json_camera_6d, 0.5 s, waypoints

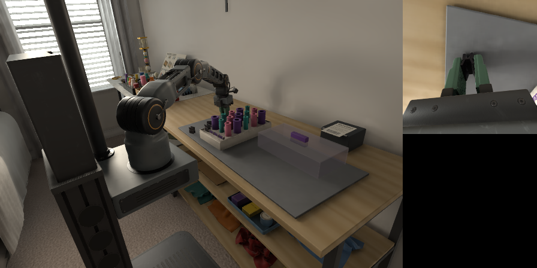R 134 -122 1339, 17 84 52, 77 21 -61, 17. Base. Camera 510, -8 -90 -43
{"arm": {"position": [0.134, -0.122, 1.339], "rotation": [0.619, -0.502, 0.605, 0.766, 0.214, -0.606], "gripper": 0.017}, "base": [0.000, 0.000, 0.000]}

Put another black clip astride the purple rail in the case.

{"arm": {"position": [0.123, -0.160, 1.298], "rotation": [0.548, -0.517, 0.658, 0.820, 0.176, -0.544], "gripper": 0.011}, "base": [0.000, 0.000, 0.000]}
